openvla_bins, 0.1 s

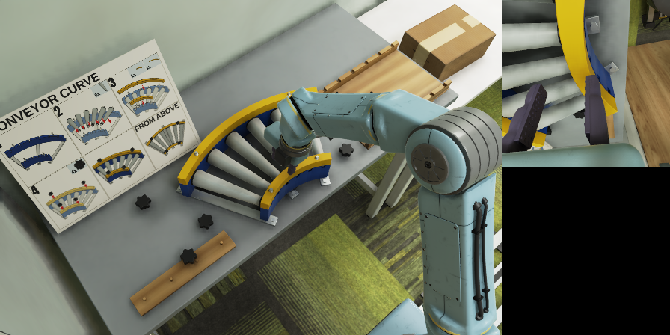R 89 2 1021, -4 55 83, 65 65 -40, 43. Base. Camera 993, 0 -52 -86

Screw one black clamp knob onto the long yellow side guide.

107 130 126 128 124 118 151 128 128 128
